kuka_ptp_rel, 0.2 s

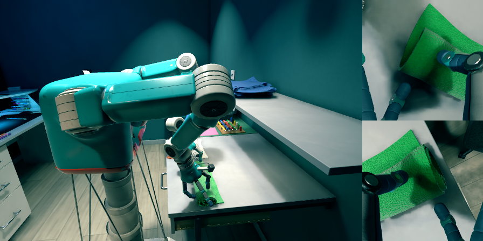R joints 100 32 -125 128 42 -58 -61, 356 -141 804, 38 1 -92, -88 -29 -37, 48, tips 0 -31 123, 96 0 109, 0 30 123, -96 0 108. L joints 110 14 -126 119 -127 51 128, 355 69 804, 38 0 -93, 89 -27 36, 48, tips 0 31 123, 93 0 111, 0 -30 123, -96 0 108. Torso joints 436. Base. Camera 273 -728 1298, 3 94 -33, 100 -5 -3

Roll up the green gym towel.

R: PTP_REL {A1 -1.61, A2 -0.96, A3 -0.46, A4 -1.93, A5 -1.08, A6 0.28, A7 0.04}
R: GRIP(47.8)
L: PTP_REL {A1 -1.66, A2 -0.84, A3 -1.07, A4 -1.93, A5 -1.38, A6 -0.65, A7 0.17}
L: GRIP(48.1)
